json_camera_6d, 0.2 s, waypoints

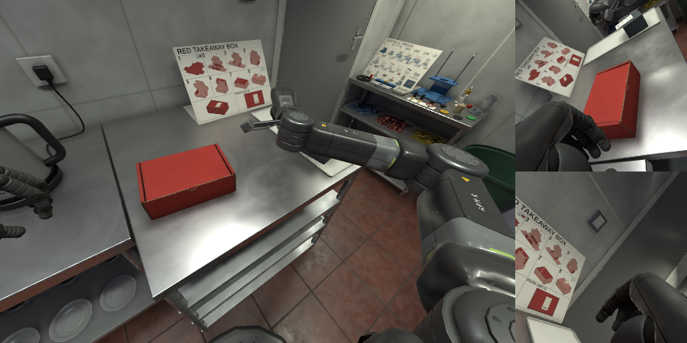R 54 -196 612, -4 -3 100, -2 -100 -3, 16, tips 15 25 124, 15 68 126, 6 44 74, -10 40 66, -21 39 59. L -344 73 289, 1 61 79, -52 68 -52, 20, tips 15 -30 125, 21 -64 125, 4 -64 126, -13 -65 121, -27 -67 109. Base. Head -24 38. Camera 1280, 6 -70 -71
{"right": {"position": [0.054, -0.196, 0.612], "rotation": [-0.999, 0.017, -0.043, -0.016, -1.000, -0.027], "gripper": 0.016, "thumb": [0.015, 0.025, 0.124], "index": [0.015, 0.068, 0.126], "middle": [0.006, 0.044, 0.074], "ring": [-0.010, 0.040, 0.066], "little": [-0.021, 0.039, 0.059]}, "left": {"position": [-0.344, 0.073, 0.289], "rotation": [0.856, 0.403, -0.323, -0.517, 0.683, -0.516], "gripper": 0.020, "thumb": [0.015, -0.030, 0.125], "index": [0.021, -0.064, 0.125], "middle": [0.004, -0.064, 0.126], "ring": [-0.013, -0.065, 0.121], "little": [-0.027, -0.067, 0.109]}, "base": [0.000, 0.000, 0.000], "head": [-0.427, 0.657]}

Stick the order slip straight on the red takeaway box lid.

{"right": {"position": [0.097, -0.203, 0.648], "rotation": [-0.962, -0.203, 0.182, 0.190, -0.978, -0.089], "gripper": 0.015, "thumb": [0.015, 0.026, 0.125], "index": [0.015, 0.068, 0.126], "middle": [0.006, 0.044, 0.074], "ring": [-0.009, 0.040, 0.066], "little": [-0.021, 0.039, 0.059]}, "left": {"position": [-0.344, 0.073, 0.290], "rotation": [0.856, 0.403, -0.324, -0.517, 0.683, -0.516], "gripper": 0.020, "thumb": [0.015, -0.029, 0.125], "index": [0.021, -0.064, 0.126], "middle": [0.004, -0.064, 0.126], "ring": [-0.013, -0.065, 0.121], "little": [-0.027, -0.067, 0.109]}, "base": [0.000, 0.000, 0.000], "head": [-0.427, 0.657]}
